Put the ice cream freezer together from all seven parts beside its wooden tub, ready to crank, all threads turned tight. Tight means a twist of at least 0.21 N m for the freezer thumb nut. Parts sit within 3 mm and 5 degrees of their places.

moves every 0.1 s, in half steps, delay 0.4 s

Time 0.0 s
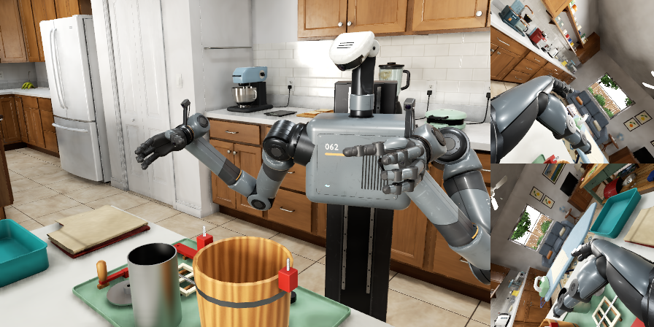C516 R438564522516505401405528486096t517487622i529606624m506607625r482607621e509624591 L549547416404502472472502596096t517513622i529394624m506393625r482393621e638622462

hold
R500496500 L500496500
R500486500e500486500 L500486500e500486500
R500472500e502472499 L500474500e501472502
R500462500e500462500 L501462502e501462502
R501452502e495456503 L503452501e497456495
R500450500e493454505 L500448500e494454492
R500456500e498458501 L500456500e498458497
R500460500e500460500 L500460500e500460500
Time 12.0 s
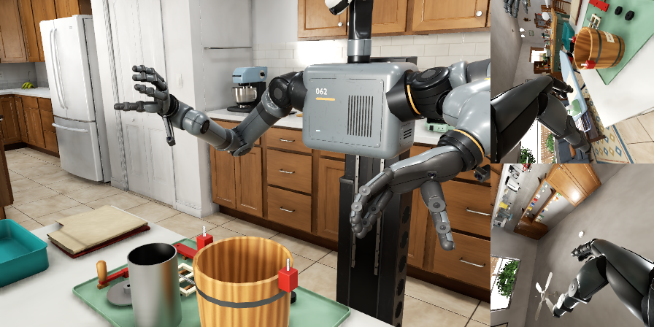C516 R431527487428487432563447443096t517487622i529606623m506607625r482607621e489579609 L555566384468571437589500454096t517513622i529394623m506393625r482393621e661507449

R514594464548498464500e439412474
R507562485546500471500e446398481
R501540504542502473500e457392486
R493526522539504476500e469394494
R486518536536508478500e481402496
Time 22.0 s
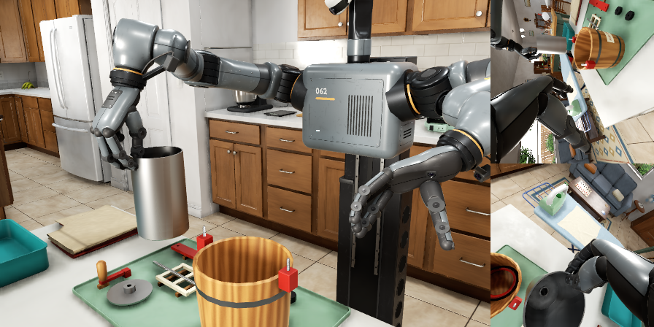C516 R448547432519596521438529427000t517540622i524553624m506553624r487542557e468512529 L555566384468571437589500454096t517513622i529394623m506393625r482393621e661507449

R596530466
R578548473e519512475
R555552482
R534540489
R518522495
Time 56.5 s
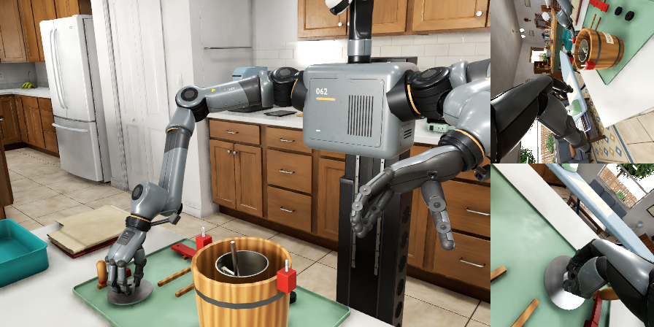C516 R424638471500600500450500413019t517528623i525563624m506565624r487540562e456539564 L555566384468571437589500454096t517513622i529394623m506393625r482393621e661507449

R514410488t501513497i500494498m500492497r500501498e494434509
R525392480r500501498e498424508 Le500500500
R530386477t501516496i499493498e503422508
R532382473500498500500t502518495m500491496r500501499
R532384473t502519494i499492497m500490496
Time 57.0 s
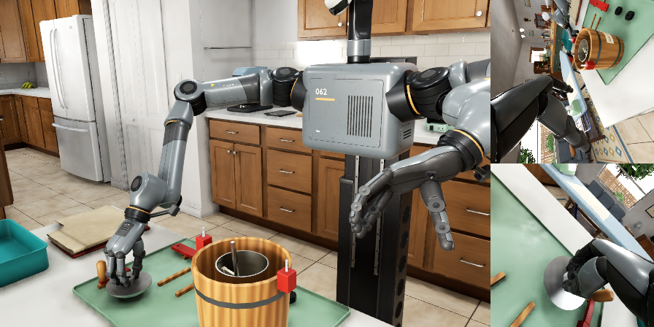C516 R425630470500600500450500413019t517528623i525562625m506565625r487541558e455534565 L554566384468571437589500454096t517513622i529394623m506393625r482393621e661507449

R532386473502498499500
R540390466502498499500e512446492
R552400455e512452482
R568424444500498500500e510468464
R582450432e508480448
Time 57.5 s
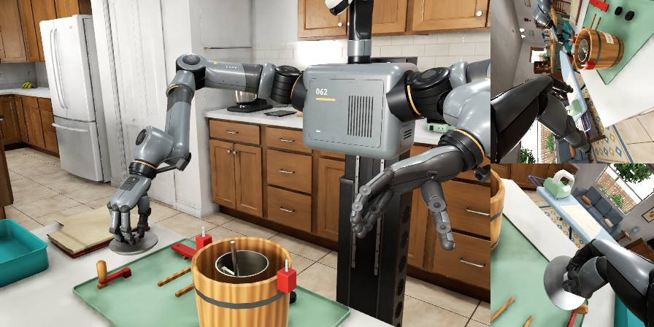C516 R433598464500600499451499413019t517528623i525562624m506565625r486543556e456515568 L555566384468571437589500454096t517513622i529394623m506393625r482393621e661508449

R587474426500498500500e510490433
R588490423500498500500e513498423
R589498425500498500500e518502420
R585498430e521502425
R566500448500498500500e518504442
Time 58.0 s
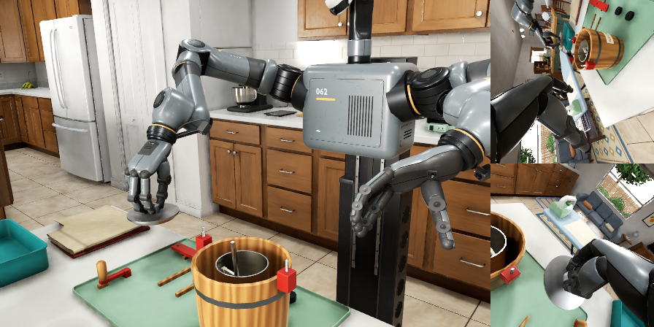C516 R449578451500600500452500412019t517528623i525562624m506565625r486543556e459505561 L555566385468571437589500454096t517513622i529394623m506393625r482393621e661507449

R542500466e513504462
R519500485e508502483
hold
hold
hold
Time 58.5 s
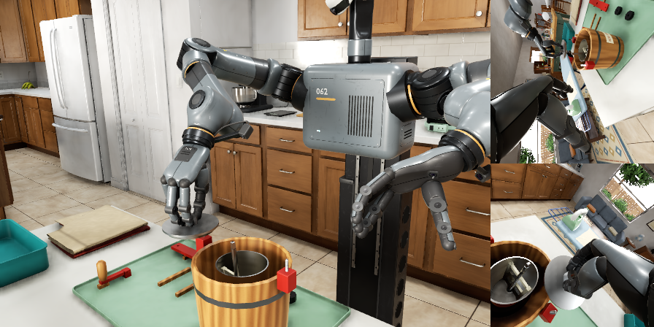C516 R472577431500600500454500411019t517528623i525562624m506565625r486543556e464505541 L555566384468571437589500454096t517513622i529394623m506393625r482393621e661507449

hold
hold
hold
hold
hold
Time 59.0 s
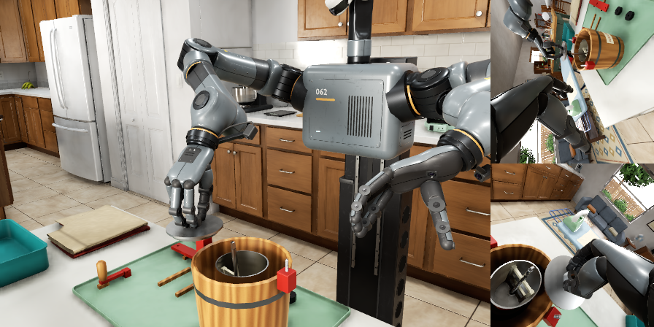C516 R473577430500600500454500411019t517528623i525562624m506565625r486543556e465505538 L555566385468571437589500454096t517513622i529394623m506393625r482393621e661508449

R526500492
R555500484498500501500
R573500479
R577502478499500503500e523496460
R559508484
R533514492
R512512497
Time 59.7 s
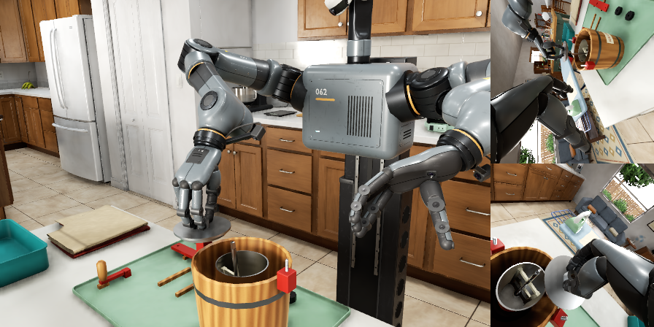C516 R477578429500600500454500411019t517528623i525562624m506565625r486543556e466506536 L555566385468571437589500454096t517513622i529394623m506393625r482393621e661508449

hold
hold
hold
hold
R503502501
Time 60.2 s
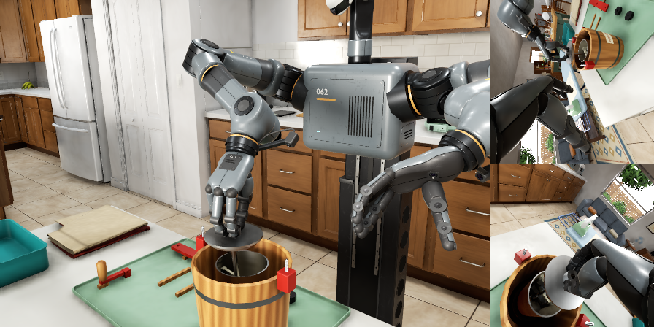C516 R492580425498600499454499411019t517528623i525562624m506565625r486543556e470506528 L555566384468571437589500454096t517513622i529394623m506393625r482393621e661508449

R500508500
R498510501
R500510500
R502510503
R503510505
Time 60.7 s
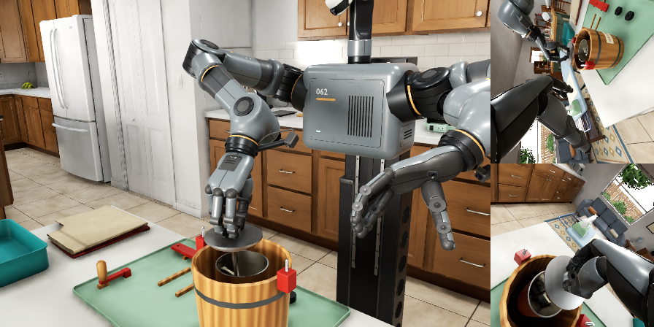C516 R492580425499600499454499411019t517528623i525562624m506565625r486543556e470507528 L555566384468571437589500454096t517513622i529394623m506393625r482393621e661508449

R503508505i500493498m500489495
R505508504
R505508504
R503508505
R505506507
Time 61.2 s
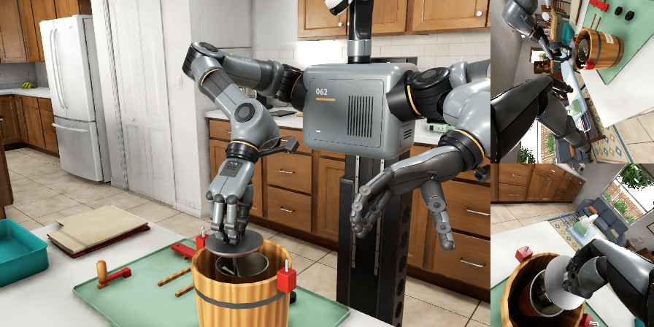C516 R493583425499600499454499411019t517528623i525562624m506565625r486543556e469508528 L555566384468571437589500454096t517513622i529394623m506393625r482393621e661508449

R506506505
R506506505
R506508505
R505508504
R505508504
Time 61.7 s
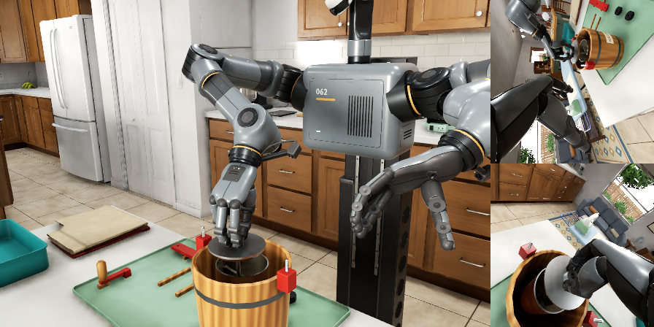C516 R494586426499600499454499411019t517528623i525562624m506565624r486543556e469509528 L555566384468571437589500454096t517513622i529394623m506393625r482393621e661508449

R502508503
R502508503
R501508502
R501508502e502500496
R501508502e504498495
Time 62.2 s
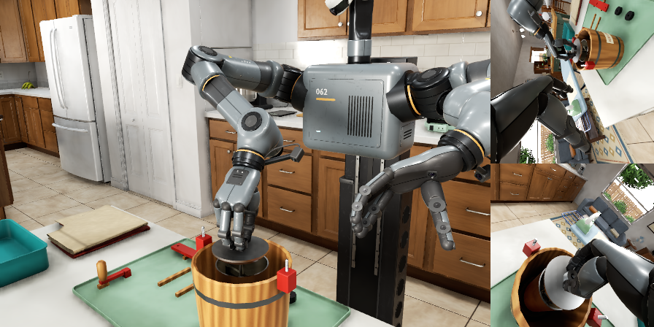C516 R495588428499600499454499411019t517528623i525562624m506565624r486543556e469511528 L555566384468571437589500454096t517513622i529394623m506393625r482393621e661508449

R503508501
R500510500
R500512500
R500510500
R501510502
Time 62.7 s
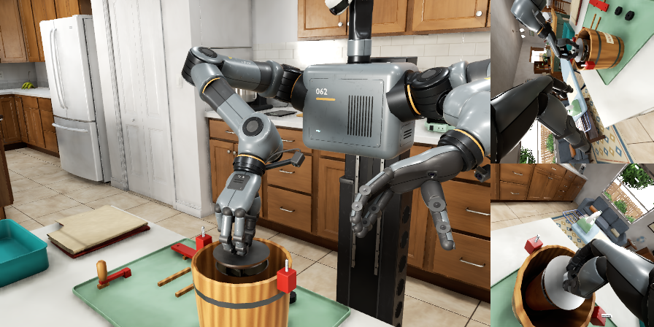C516 R496591428499600499454499411019t517528623i525562624m506565624r486543556e469511527 L555566384468571437589500454096t517513622i529394623m506393625r482393621e661507449

R501510502
R500510500
R498510501
R500510500
R500498500
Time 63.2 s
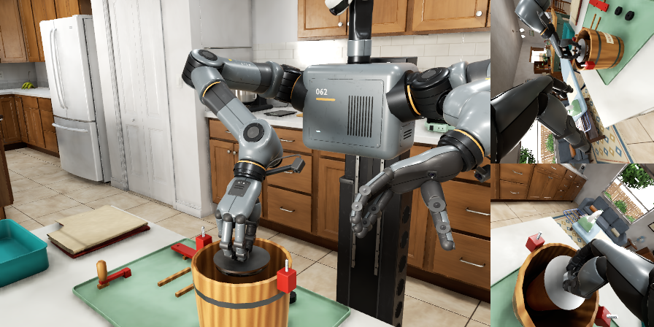C516 R496594428499600499454499411019t517528623i525562624m506565624r486543556e469513527 L555566384468571437589500454096t517513622i529394623m506393625r482393621e661508449

hold
hold
R500500500
hold
hold
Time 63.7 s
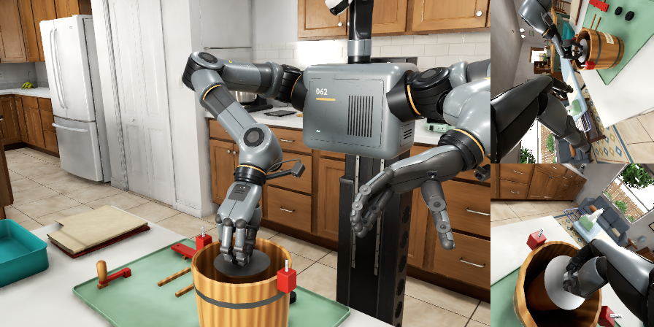C516 R496596428499600499454499411019t517528623i525562624m506565625r486543556e469514526 L555566385468571437589500454096t517513622i529394623m506393625r482393621e661508449

hold
R498500501
Rt501514496i500494498m500491496
Rt500505499i500498500m500497499
Rt500499500i500501500m500501500
Rt500499500i500501500m500501500
R498500501t500498500i500502500m500502500
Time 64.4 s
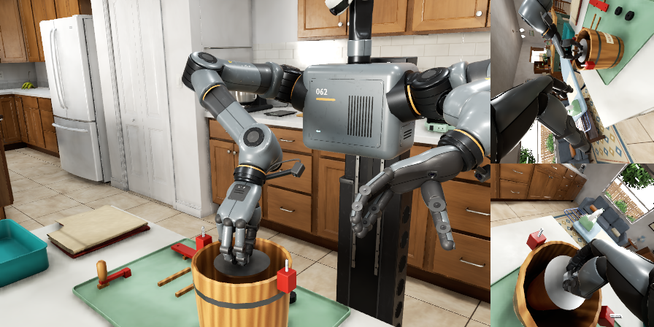C516 R496596428499600499454499411019t517528623i525562624m506565624r486543556e469514527 L555566384468571437589500454096t517513622i529394623m506393625r482393621e661508449

Rt500498500i500502500m500502500
Rt500495500i501507500m500505500r500499502
Rt500488500i501512500m500510500r500499505
Rt500486500i501511500m500510500r500497506
Rt500487500r500498506
Rt500495500r500499505
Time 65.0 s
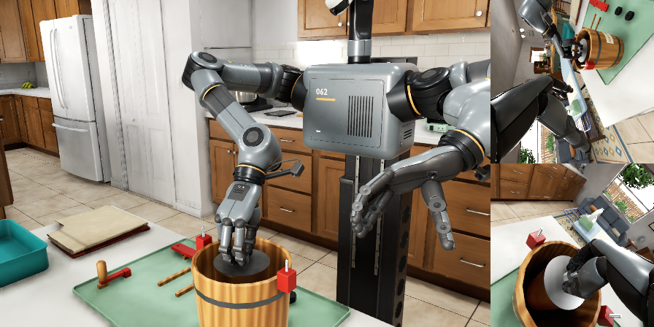C516 R495596428499600499454499411025t517525623i525565625m506568625r486543556e469514527 L555566384468571437589500454096t517513622i529394623m506393625r482393621e661508449

Rt500502500i500501500r500500504
Rt500505500
hold
R500494500t500503500
R500470500t500502500
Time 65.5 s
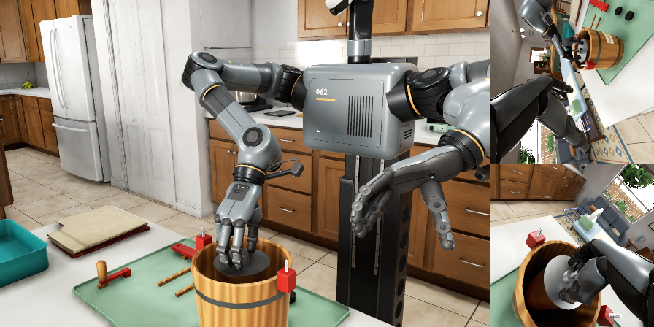C516 R495596428499600499454499411052t517510623i526578625m506579625r487540564e469514527 L555566384468571437589500454096t517513622i529394623m506393625r482393621e661508449

R499442503t500499500i500502500m500501500
R497420514500502500500e499452523
R492416530500506500500e494446538
R476452567500508500500e478464564
R462496601500508500500e463488588
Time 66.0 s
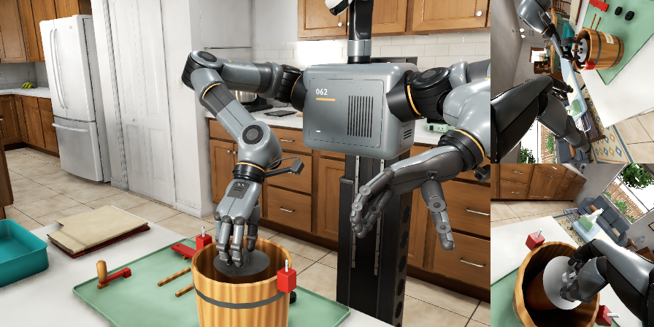C516 R495593428499600499454499411047t517515623i526578625m506579625r487540566e469513527 L555566384468571437589500454096t517513622i529394623m506393625r482393621e661508449

R454518617500508500500e462498604
R452522620502508499500
R454520621503508501500
R458522619503506501500
R460532615502508499500
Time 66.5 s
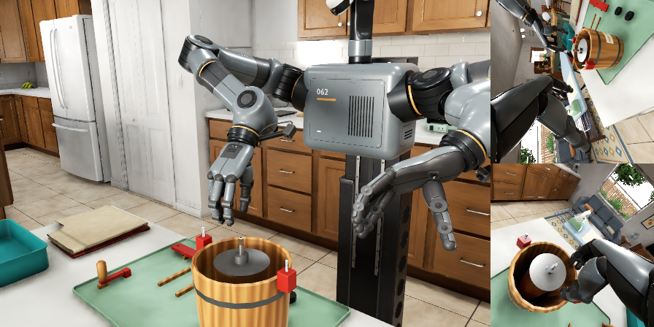C516 R491579442498600499449498414050t517514623i527580625m506580625r487540566e464503542 L555566384468571437589500454096t517513622i529394623m506393625r482393621e661508449

R459544610502508499500e509516608
R463558595502508499500e512514584
R468568580502508499500e512506557
R474580571502506499500
R475594566500506500500
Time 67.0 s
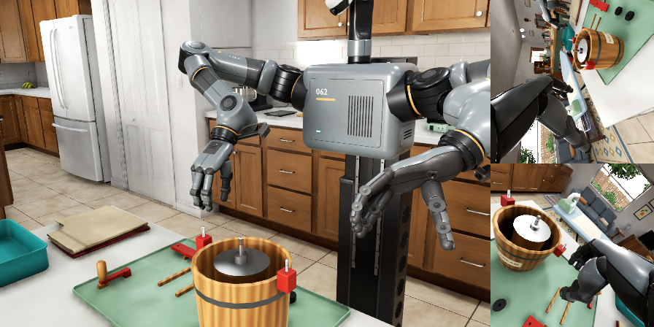C516 R478585474499600499443498418050t517514623i527580625m506580625r487540566e458507575 L555566384468571437589500454096t517513622i529394623m506393625r482393621e661508449

R475602566500508500500
R476602565502508499500
R480584552502506499500
R486560536500504500500
R493534522
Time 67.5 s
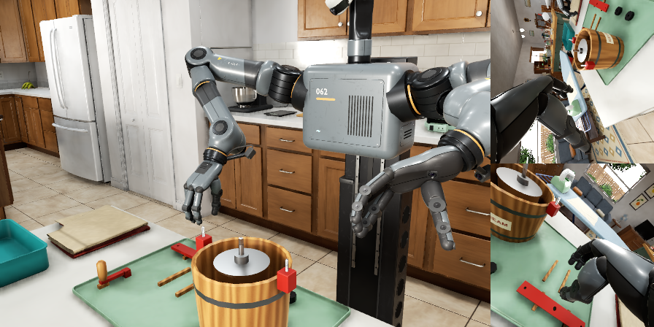C516 R470605497499600499438499422050t517514623i527580625m506580625r487540566e461512591 L555566384468571437589500454096t517513622i529394623m506393625r482393621e661507449

hold
R500500500
hold
hold
hold
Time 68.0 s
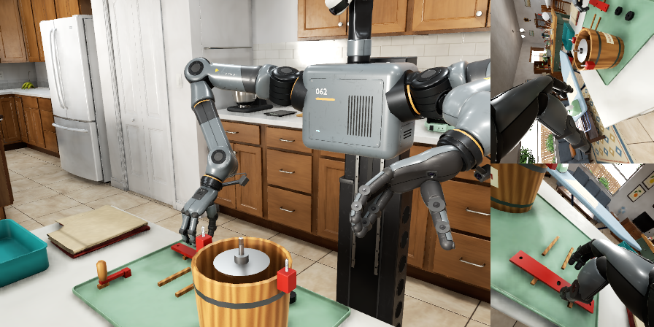C516 R465624509500600500434500425050t517514623i527580625m506580625r487540566e460519594 L555566385468571437589500454096t517513622i529394623m506393625r482393621e661507449

hold
R499500498
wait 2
R498504501
R500524500500502500500
R501546497
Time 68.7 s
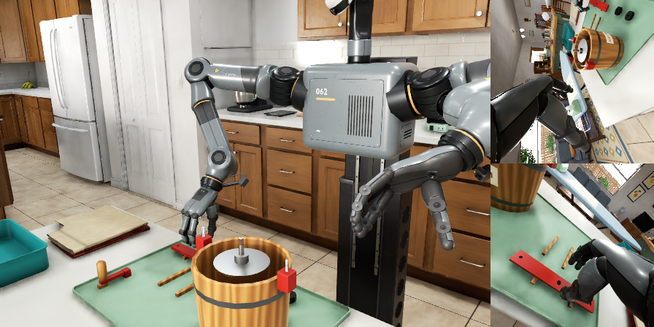C516 R465625509500600500434499425050t517514623i527580625m506580625r487540566e460519594 L555566384468571437589500454096t517513622i529394623m506393625r482393621e661507449

R499552496
R499548498t500503500i500497500m500497500
R500542500t500504500i500498500m500498499
R500532500t500509499i500496500m500496499r500501498
R500518500t500502500i500499500m500499500r500501500
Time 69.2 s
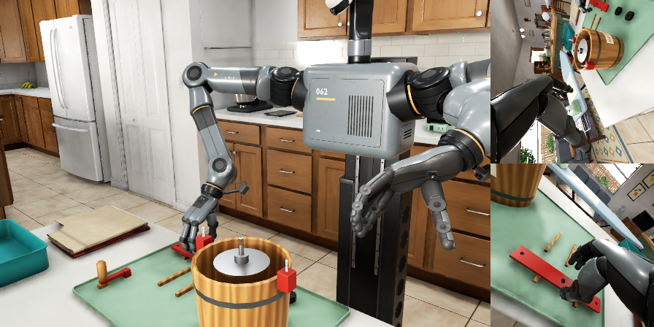C516 R465632509500600500433500426050t517514623i527580625m506580625r487540566e459523591 L555566385468571437589500454096t517513622i529394623m506393625r482393621e661507449

Rt500498500r500500501
hold
Rt500502500i500497500m500497500
Rt500504500i500495500m500495500
Ri500495500m500495500
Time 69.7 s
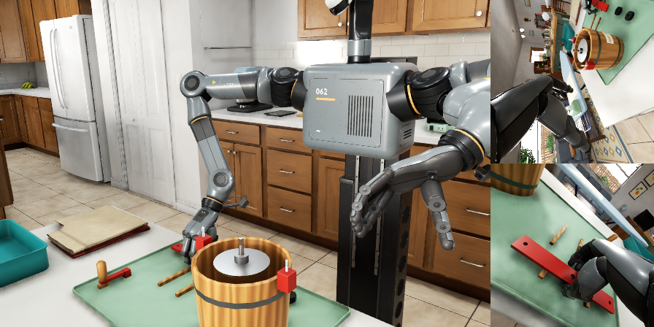C516 R464640508500600500433500426040t517520623i526577625m506576624r487541565e457529586 L555566384468571437589500454096t517513622i529394623m506393625r482393621e661507449

Rt500504500i500495500m500495500
Ri500495500m500495500
Rt500498500i500495500m500495500
Rt500498500i500495500m500495500
Ri500495500m500499500
Rt500505499i500498499m500498499
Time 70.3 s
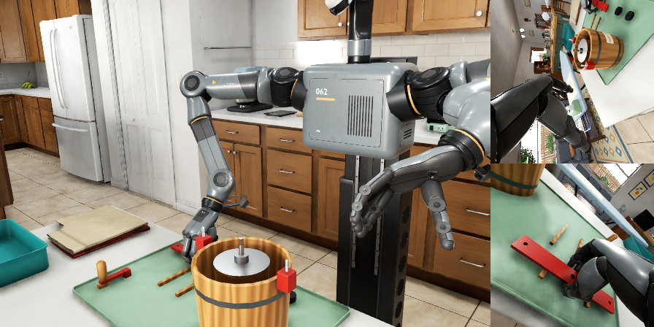C516 R464640508500600500433500426034t517521623i526571625m506571625r487540567e457529586 L555566384468571437589500454096t517513622i529394623m506393625r482393621e661507449

Rt501517497i500494498m500494497r500500498
Rt502527493i499489496m500489495r500500497
Rt503528492i499487496m500487495
Rt503528492i499485496m500486495r500500497
Rr500500497
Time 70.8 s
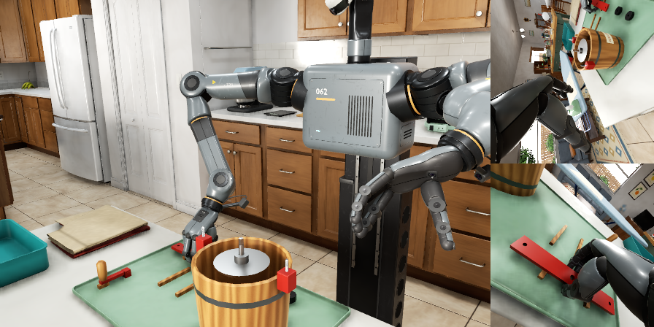C516 R464640508500600500433500426030t517519623i525565625m506566625r487540567e457529586 L555566384468571437589500454096t517513622i529394623m506393625r482393621e661507449

Rr500500497
Ri499486495r500500497
hold
R500494500r500501497
R502468499
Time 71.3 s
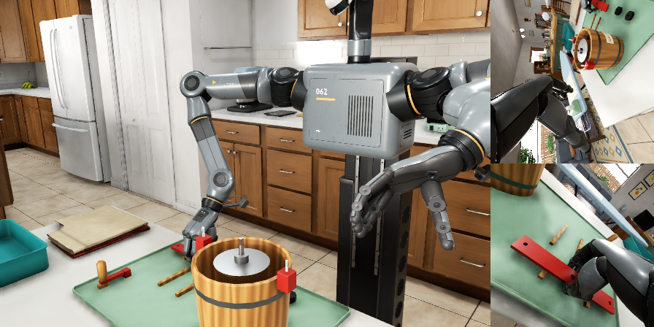C516 R464640508500600500433500426026t516522623i525565625m506565624r487540562e457529586 L555566384468571437589500454096t517513622i529394623m506393625r482393621e661507449

R503434493
R510402476t504529491r500501499
R518384459e511448512
R521380449e508448502
R519388450e508454497
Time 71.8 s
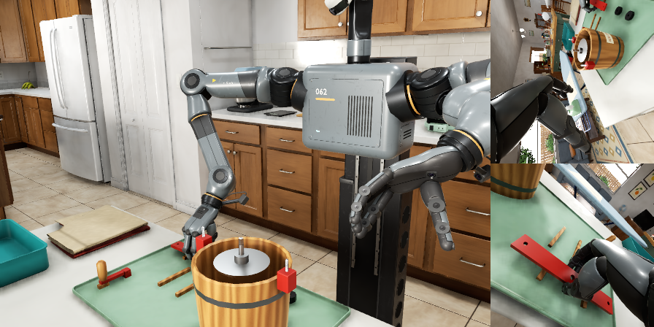C516 R464638508500600500433500426027t516522623i525565624m506565624r487541558e458528587 L555566384468571437589500454096t517513622i529394623m506393625r482393621e661507449

R514416464
R508446480
R507462485e504476488
R508462483e505450472
R508462483e511428463
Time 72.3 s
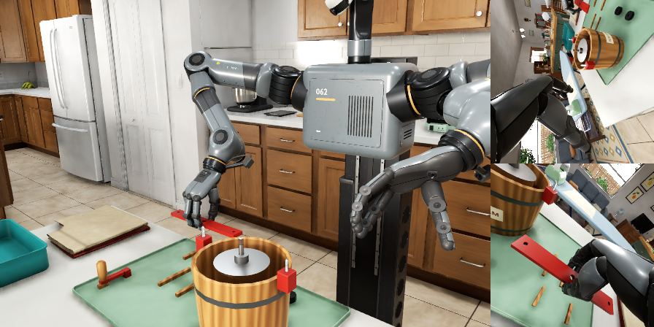C516 R469606497499600500433499426026t517522623i525565624m506565624r487542557e460514591 L555566384468571437589500454096t517513622i529394623m506393625r482393621e661508449

R505460482e517426464
R509444467e521426459
R519418446e526424453
R529414422e517448440
R540434400e502482418
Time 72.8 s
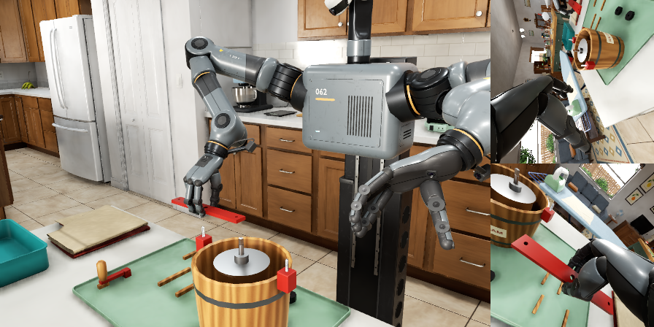C516 R471596493500600500433500426026t517522623i525565624m506565624r487542557e462503586 L555566384468571437589500454096t517513622i529394623m506393625r482393621e661508449

R544464387e500498393
R546488379e511498374
R546500376e524498369
R547504378e536506376
R548502382e541514387
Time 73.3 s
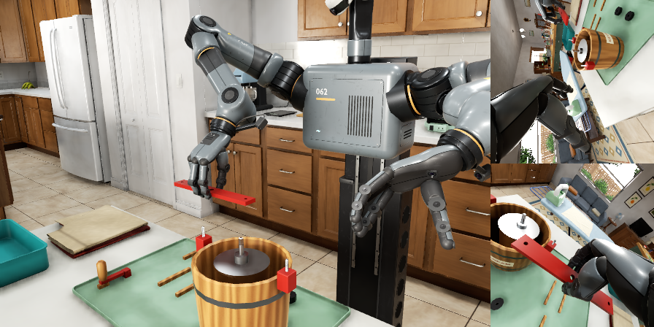C516 R478579473499600500433500426026t517522623i525565624m506565624r487542557e466488570 L555566385468571437589500454096t517513622i529394623m506393625r482393621e661508449

R545500385e545520396
R533506407e539524420
R519518443e524526450
R505516475e510516476
R497506495e503506493
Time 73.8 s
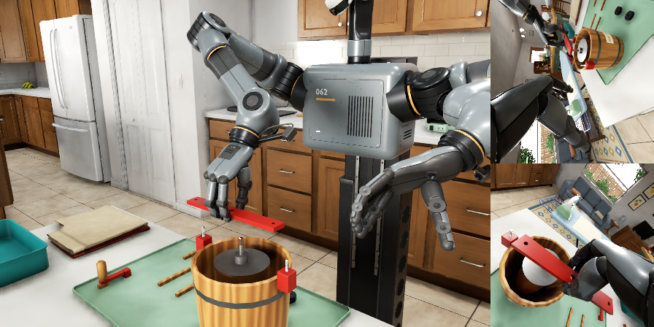C516 R491579439500600501433500426026t517522623i525565624m506565624r487542557e473490536 L555566384468571437589500454096t517513622i529394623m506393625r482393621e661508449

Re498500501
hold
R500496500
hold
hold
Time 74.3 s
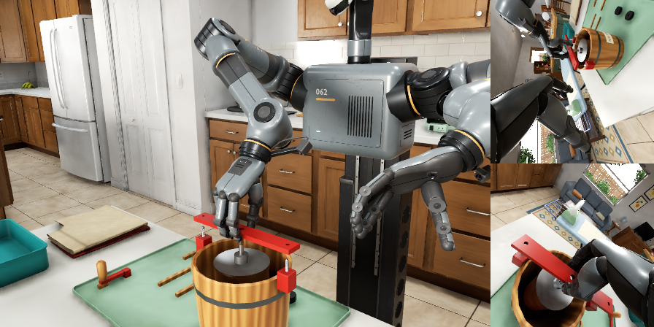C516 R495583428499600500433500426026t517522623i525565624m506565624r487542557e480495523 L555566384468571437589500454096t517513622i529394623m506393625r482393621e661508449

hold
hold
hold
hold
R501496502
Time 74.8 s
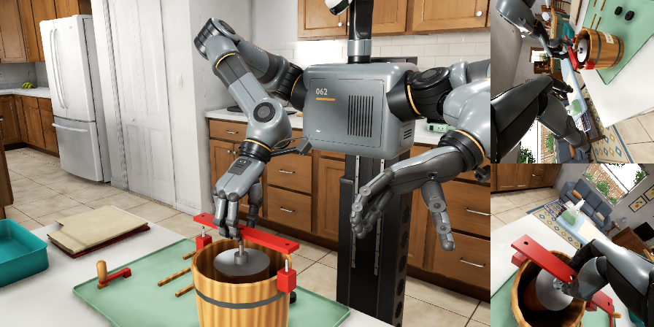C516 R495583428499600500433499426026t517522623i525565624m506565624r487542557e480495523 L555566384468571437589500454096t517513622i529394623m506393625r482393621e661507449

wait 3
R500498500
R501502497503498501500
R501504497
R502504499501500502500
R500506500501500502500
R500506500
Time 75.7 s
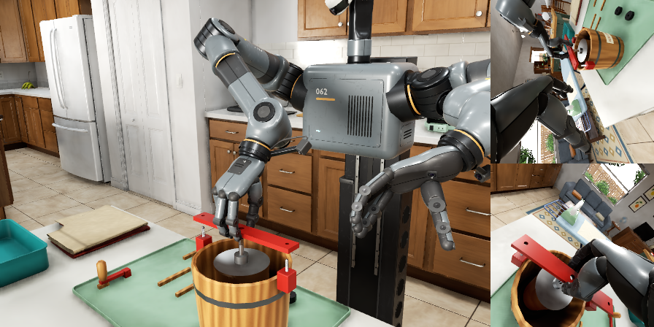C516 R495583428499600500433499426026t517522623i525565624m506565624r487542557e480495523 L555566384468571437589500454096t517513622i529394623m506393625r482393621e661507449

R500504500
R501504502
R499506503
R499506503
R500506500
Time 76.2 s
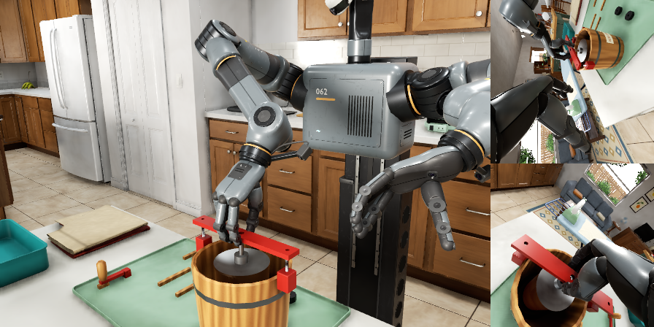C516 R495585428498600502434500425026t517522623i525565624m506565624r487542557e480496521 L555566384468571437589500454096t517513622i529394623m506393625r482393621e661507449

R500506500
R501506502
R501506502
R501508502
R501510502
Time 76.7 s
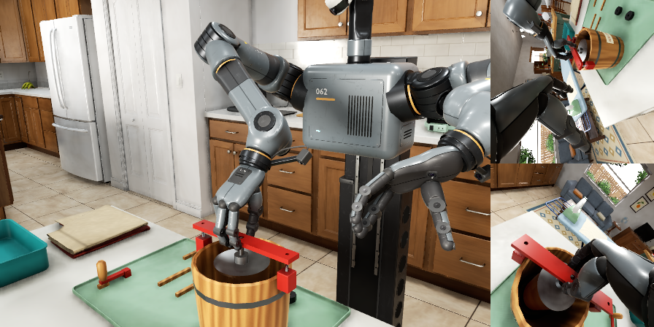C516 R495588428498600502434500425026t517522623i525565624m506565624r487542557e480497521 L555566384468571437589500454096t517513622i529394623m506393625r482393621e661507449

R501496502
hold
hold
hold
hold
